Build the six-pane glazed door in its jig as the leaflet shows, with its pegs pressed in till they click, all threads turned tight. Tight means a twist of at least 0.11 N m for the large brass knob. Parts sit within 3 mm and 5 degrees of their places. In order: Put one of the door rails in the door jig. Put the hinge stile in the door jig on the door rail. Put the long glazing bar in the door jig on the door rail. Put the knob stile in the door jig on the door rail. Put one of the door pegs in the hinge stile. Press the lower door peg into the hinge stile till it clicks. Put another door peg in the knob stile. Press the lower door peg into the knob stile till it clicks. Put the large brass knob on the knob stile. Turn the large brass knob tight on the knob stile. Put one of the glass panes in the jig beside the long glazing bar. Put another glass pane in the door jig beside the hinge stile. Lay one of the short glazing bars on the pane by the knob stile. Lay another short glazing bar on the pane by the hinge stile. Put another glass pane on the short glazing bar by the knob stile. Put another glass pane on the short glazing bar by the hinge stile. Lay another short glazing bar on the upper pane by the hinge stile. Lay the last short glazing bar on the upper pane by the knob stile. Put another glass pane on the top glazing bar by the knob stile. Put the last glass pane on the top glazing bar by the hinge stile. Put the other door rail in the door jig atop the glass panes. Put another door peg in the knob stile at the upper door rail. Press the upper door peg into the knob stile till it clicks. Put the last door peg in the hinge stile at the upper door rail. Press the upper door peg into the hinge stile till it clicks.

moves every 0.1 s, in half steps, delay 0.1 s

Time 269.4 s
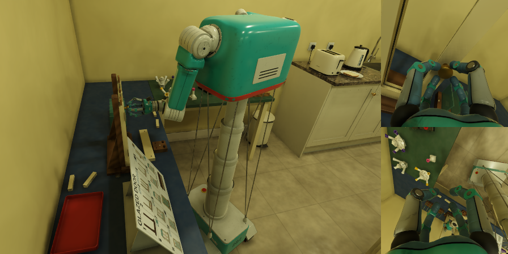C533 R567591629471595514497514401030t500478623i522500623m500522623r479500623e654551622 L429654521404500472494402519033t500524622i521500622m500477623r474500623e494624470

Lt500500501
L507498501
L518498504r501500500
L531498506
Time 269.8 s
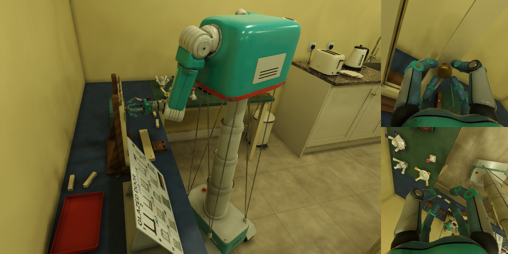C533 R567591629471595514497514401030t500478623i522500623m500522623r479500623e654551622 L429654521404500472494402519037t500526623i525500623m500475623r474500623e494625470

L543498510
L543498510
L534496509
L521496506
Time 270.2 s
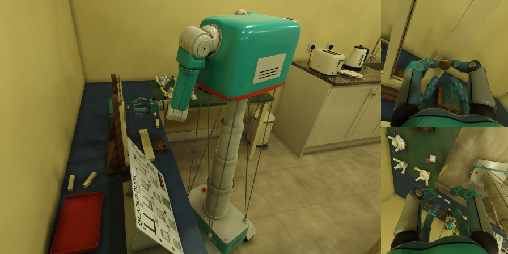C533 R567591629471595514497514401030t500478623i522500623m500522623r479500623e654551622 L438654523404500472494402519037t500525623i525500623m500475623r475500623e498625472

L509498502
hold
hold
hold
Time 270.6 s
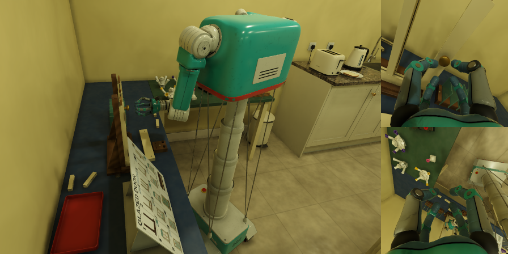C533 R567591629471595514497514401030t500478623i522500623m500522623r479500623e654551622 L439654524404500472494402519037t500525623i525500623m500475623r475500623e499625472

hold
E500492
E500470
E500444
E500427
E500433
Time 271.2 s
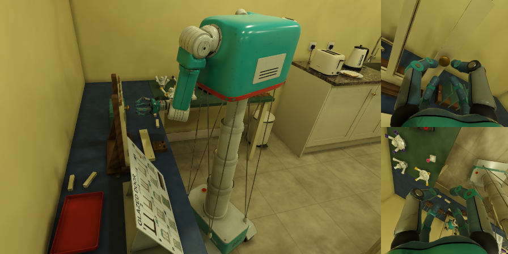C533 R567591629471595514497514401030t500478623i522500623m500522623r479500623e654551622 L439654524404500472494402519037t500525623i525500623m500475623r475500623e499625472

hold
hold
hold
hold
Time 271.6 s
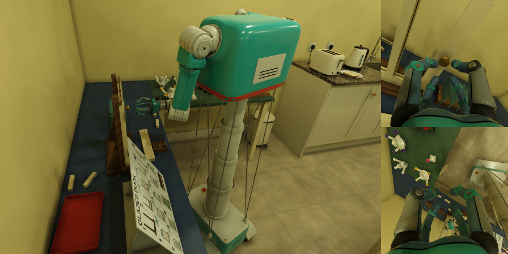C533 R567591629471595514497514401030t500478623i522500623m500522623r479500623e654551622 L439654524404500472494402519037t500525623i525500623m500475623r475500623e499625472

hold
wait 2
L502486497t500494500i495500500m500505500r505500500
L502470494
L502452494500502500500t500497500i497500500m500503500r503500500e504504475
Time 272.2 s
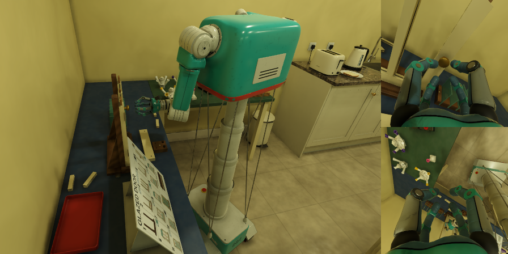C533 R567591629471595514497514401030t500478623i522500623m500522623r479500623e654551622 L440651523404501472494402519030t500521623i522500623m500477623r478500623e499626470

L501438493t500494497i491500496m500510496r509500496e509504472
L502424491t500499500i498500500m500502500r502500500e509502472
L502414491e520502478
L503420492e518504486
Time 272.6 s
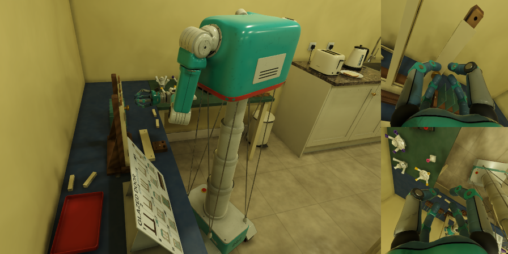C533 R567591629471595514497514401030t500478623i522500623m500522623r479500623e654551622 L440636522404501473494402519023t500519623i518500622m500482623r482500623e502626465

L505432494e508502493
L502448497500498503500m500499500
L502466497
L501482498
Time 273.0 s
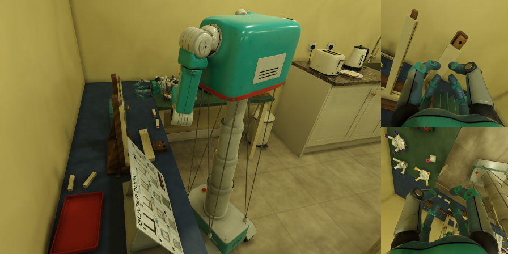C533 R567591629471595514497514401030t500478623i522500623m500522623r479500623e654551622 L440624521404500473494402519025t500519623i519500623m500481623r481500623e503626464

L501492498
hold
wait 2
R501504498e500504500 L500504500e508506503
R501514498e500516500 L500514500e515518504
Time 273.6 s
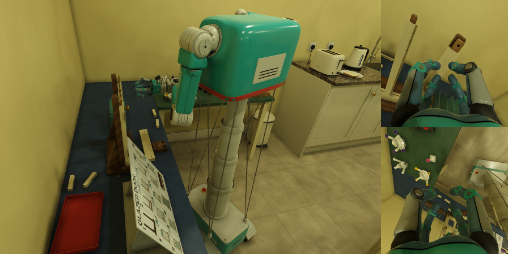C533 R567591629471595514497514401030t500478623i522500623m500522623r479500623e654551622 L441624521404500473495402519025t500519623i519500623m500480623r481500623e503626464

R501526498e500532500 L503526500e518532504
R500536500e500542500 L503536500e515540504
R500546500e500548500 L500546500e515542504
R501548498e500548500 L500548500e515542504
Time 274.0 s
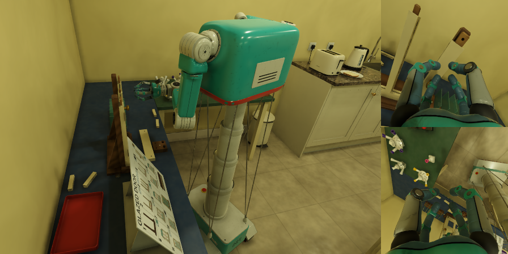C533 R567597629471595514497514401030t500478623i522500623m500522623r479500623e654557622 L441630521404500472495402519025t500519623i519500623m500480623r481500623e506632465

R501546498e500546500 L501544498e513542503
R501540498e500544500 L501542498e510542503
R500538500e500542500 L501540498e509542502
R498538499e500542500 L501538498e509542502
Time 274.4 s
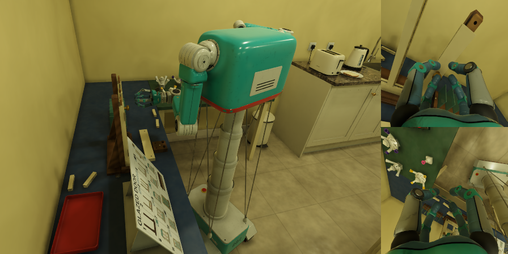C533 R567609629471595514497514401030t500478623i522500623m500522623r479500623e654569622 L441641521404500472495402519025t500519623i519500623m500480623r481500623e509644465

R501536498e500542500 L500536500e508542503
R501538498e500542500 L500538500e508542503
R501540498e500544500 L501540498e508542503
R500538500e500544500 L501540498e509542502
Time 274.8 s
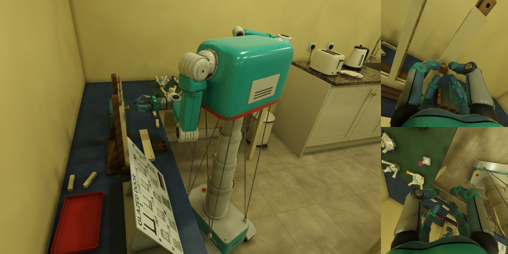C533 R567618629471595514497514401030t500478623i522500623m500522623r479500623e654579622 L441650521404500472495402519025t500519623i519500623m500480623r481500623e511653466

R500540500e500544500 L500540500e508542503
R501538498e500542500 L500538500e508542503
R501540498e500544500 L501540498e510542503
R501538498e500542500 L501538498e510542503
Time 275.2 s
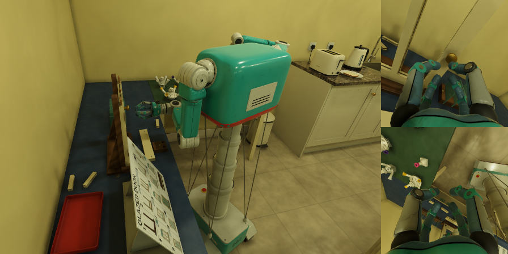C533 R567626629471595514497513401030t500478623i522500623m500522623r479500623e654586622 L440658521404500472495402519025t500519623i519500623m500480623r481500623e512660466

R501540498e499542502 L501538498e510542503
R500534500e499540502 L500534500e512542504
R500524500e499536502 L500524500e513538505
R501510498e499520502 L500510500e513522505
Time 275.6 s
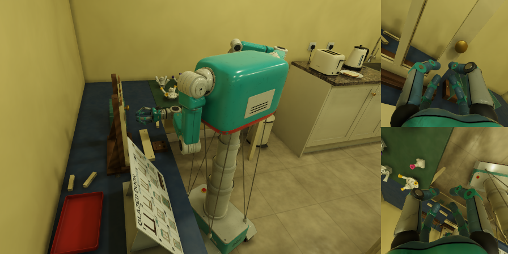C533 R567635629471595514497514401030t500478623i522500623m500522623r479500623e654596622 L441668521404500472495402519025t500519623i519500623m500480623r481500623e515671467

hold
hold
L501500498
R500500500
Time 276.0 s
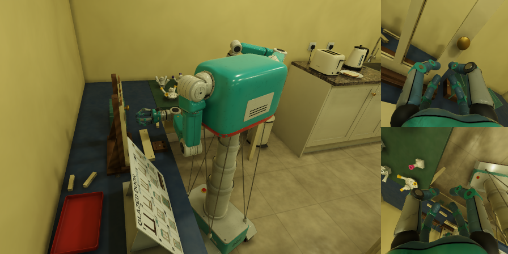C533 R567636629471595514497514401030t500478623i522500623m500522623r479500623e654597622 L440669521404500472495402519025t500519623i519500623m500480623r481500623e516672467

hold
L501498498502502501500
L501498498505506504500
L502500501507514508500
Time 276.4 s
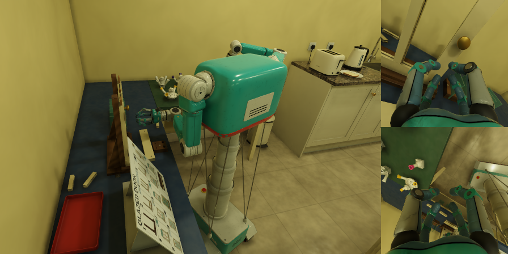C533 R567636629471595514497514401030t500478623i522500623m500522623r479500623e654597622 L441669521404499474496402518025t500519623i519500623m500480623r481500623e516672467

L499502504511520511500
L495504509515526514500
L492508517517530514500
L489510527517532511500
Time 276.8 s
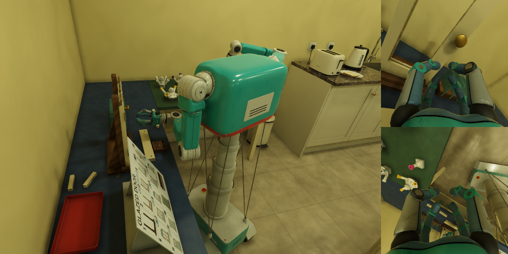C533 R567636629471595514497514401030t500478623i522500623m500522623r479500623e654597622 L440670524401491492508401507025t500519623i519500623m500480623r481500623e512672458

L486512537517532508500
L482510549518532506500
L476506560519534502500
L470500571517534495500
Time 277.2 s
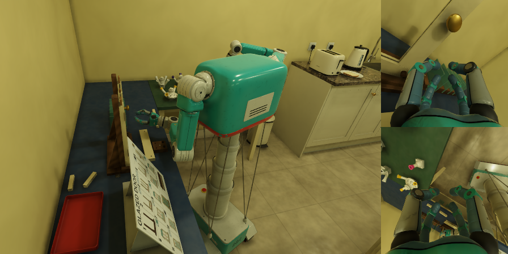C533 R567636629471595514497514401030t500478623i522500623m500522623r479500623e654597622 L436672533402486512513401494025t500519623i519500623m500480623r481500623e506672456

L464494581515532487500
L459484585514526478500
L457474581514518473500
L457470571511510466500
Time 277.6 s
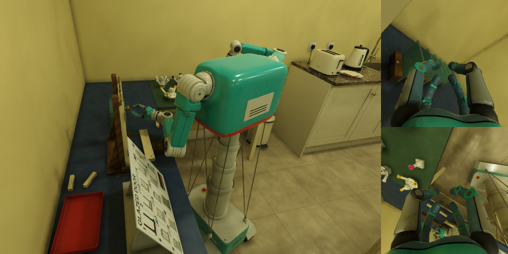C533 R567636629471595514497514401030t500478623i522500623m500522623r479500623e654597622 L427669553405497532496402479025t500519623i519500623m500480623r481500623e496670466

L460468555508504463500
L464468540508498463500
L466472527508492463500
L470478519507490462500
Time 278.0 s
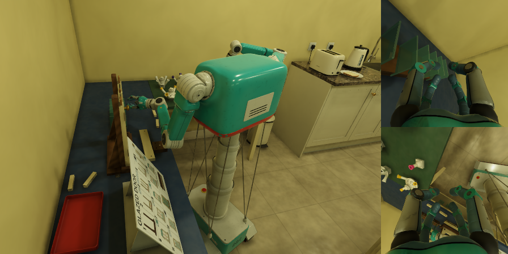C533 R567636629471595514497514401030t500478623i522500623m500522623r479500623e654597622 L419664563407520532470409472025t500519623i519500623m500480623r481500623e492668479

L473482512506488464500
L475484506504488465500
L476486502506486464500
L477490500504484465500
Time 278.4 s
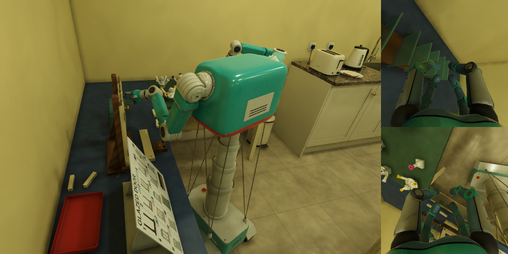C533 R567636629471595514497514401030t500478623i522500623m500522623r479500623e654597622 L413662564413541526452419466025t500519623i519500623m500480623r481500623e490665487

L478492496504482465500
L479494494506480467500
L481498492505480468500
L480500490503480467500
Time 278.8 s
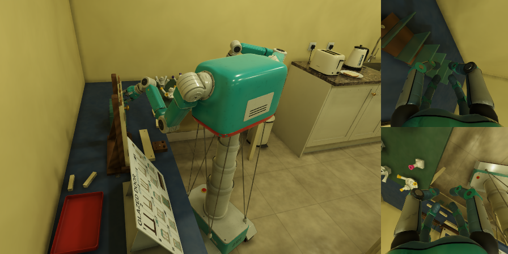C533 R567636629471595514497514401030t500478623i522500623m500522623r479500623e654597622 L409661564423561517439435455025t500519623i519500623m500480623r481500623e486660498

L481500488505480468500
L483502489505480468500
L486504489505480468500
L486504489505478468500
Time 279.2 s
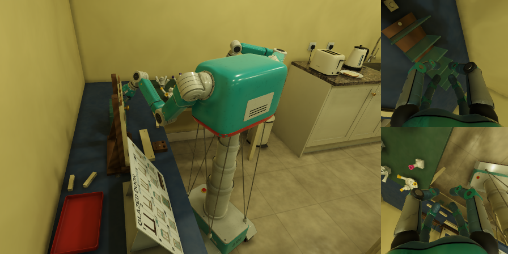C533 R567636629471595514497514401030t500478623i522500623m500522623r479500623e654597622 L405663561440580509432455443025t500519623i519500623m500480623r481500623e480652507

L486506489503478470500
L487508490502478468500
L489508489502478468500
L490508490503478470500
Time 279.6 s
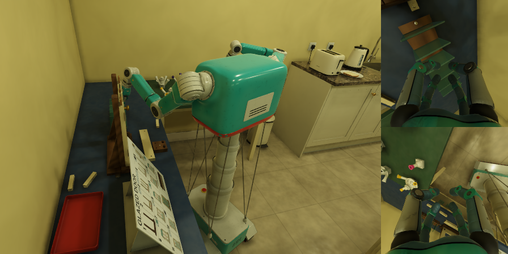C533 R567636629471595514497514401030t500478623i522500623m500522623r479500623e654597622 L403665559457590503433471432025t500519623i519500623m500480623r481500623e476646511

L490510490503476470500
L493510492503476470500
L493510492503478470500
L495510493504480472500
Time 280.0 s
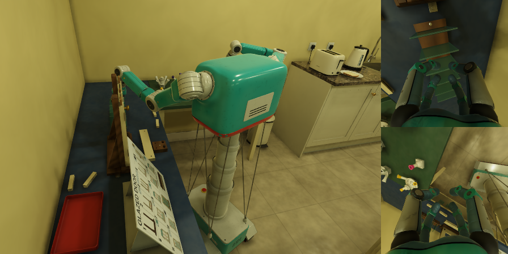C533 R567636629471595514497514401030t500478623i522500623m500522623r479500623e654597622 L401669557482598500442489419025t500519623i519500623m500480623r481500623e467635515

L495506496503480477500
L497506498502484481500
L498504499502488484500
L500502497501492488500
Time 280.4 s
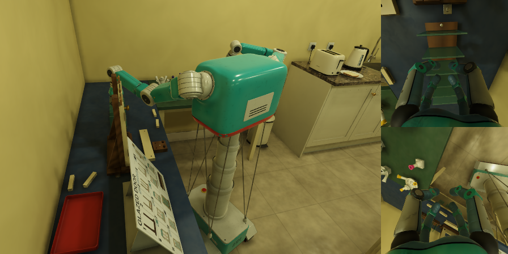C533 R567636629471595514497514401030t500478623i522500623m500522623r479500623e654597622 L401671557497600501452499413025t500519623i519500623m500480623r481500623e461628516

hold
L501496498
hold
hold
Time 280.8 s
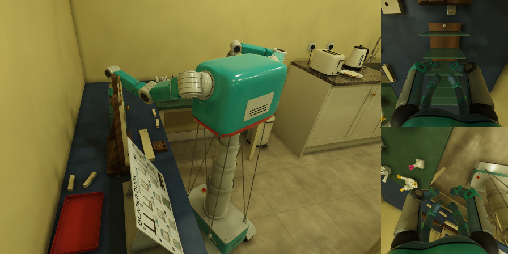C533 R567636629471595514497514401030t500478623i522500623m500522623r479500623e654597622 L401671557500600501453500412025t500519623i519500623m500480623r481500623e461627516

hold
L504508488
L506520479498500499500
L506528479
L505532487497500500500
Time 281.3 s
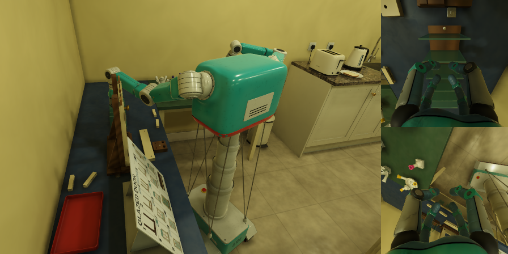C533 R567636629471595514497514401030t500478623i522500623m500522623r479500623e654597622 L401673555500600500453500412025t500519623i519500623m500480623r481500623e461629515

L503534492
L502528497
L501514498
hold
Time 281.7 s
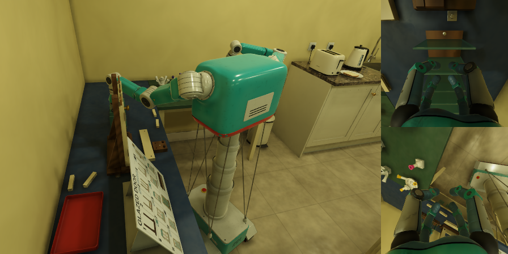C533 R567636629471595514497514401030t500478623i522500623m500522623r479500623e654597622 L402681553500600499453499412025t500519623i519500623m500480623r481500623e462632514

L501498498
Lt500495500i496500500m500504500r504500500
Lt500494500i495500500m500505500r505500500
Lt500494500i495500500m500505500r505500500
Lt500494500i495500500m500505500r506500500
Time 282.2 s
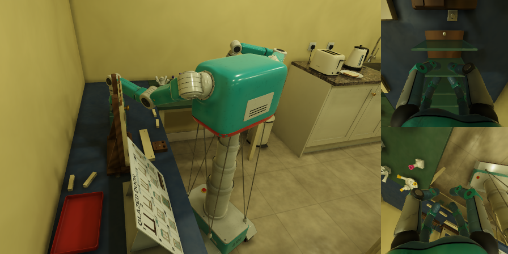C533 R567636629471595514497514401030t500478623i522500623m500522623r479500623e654597622 L402681553500600499453499412018t500515624i516500623m500483623r484500623e462632513

Lt500494500i495500500m500505500r506500500
Lt500494500i495500500m500505500r506500500
Lt500494500i494500500m500505500r506500500
Lt500500499i494500499m500506499r501500499
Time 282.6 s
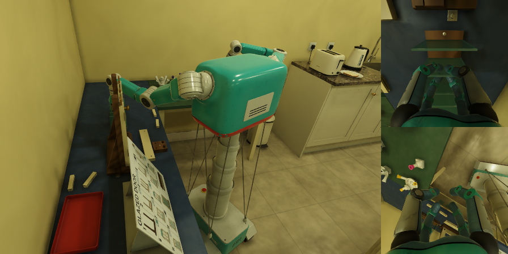C533 R567636629471595514497514401030t500478623i522500623m500522623r479500623e654597622 L402681553500600499453499412008t500510624i512500624m500488624r488500624e462632513

Li494500500m500501500
Lt500494497i496500497m500505497r507500496
Lt500490496i492500495m500509495r513500495
Li492500494m500510494
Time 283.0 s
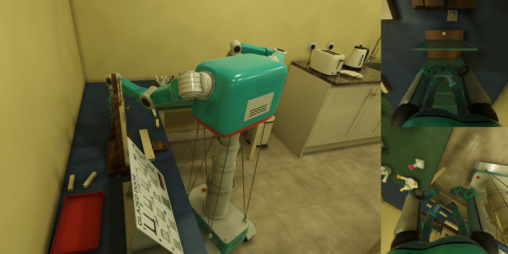C533 R567636629471595514497514401030t500478623i522500623m500522623r479500623e654597622 L402681553500600499453499412006t500509624i509500624m500489624r489500624e462632513

L501496498i491500495m500510495
L501486498r511500494
L501476498
L500462500
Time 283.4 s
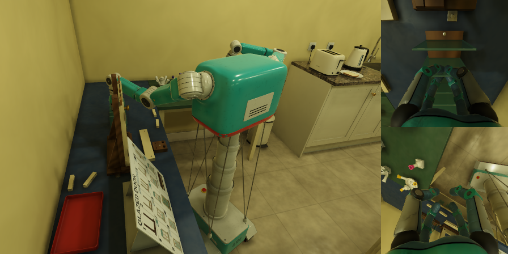C533 R567636629471595514497514401030t500478623i522500623m500522623r479500623e654597622 L402679553500600499453499412004t500508624i509500623m500490623r490500624e462632514

L500456500
L500460500
L501470498
L501482498
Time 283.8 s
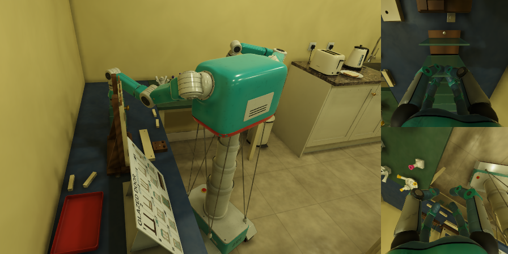C533 R567636629471595514497514401030t500478623i522500623m500522623r479500623e654597622 L402672553500600499453499412004t500508624i509500623m500490623r490500624e462631514

L501492498
hold
hold
L501488498498500503500
L501480498493502509500
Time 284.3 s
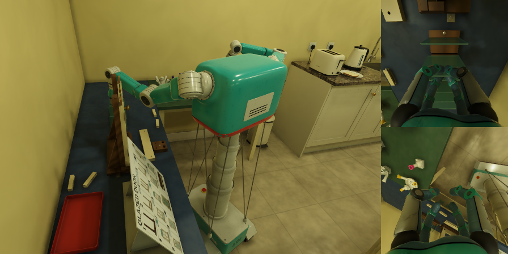C533 R567636629471595514497514401030t500478623i522500623m500522623r479500623e654597622 L402671553500600499453499412004t500508624i509500623m500490623r490500624e462630515

L499470502488504516500
L493460502482506519500
L478444508480506522500
L466428514482506524500
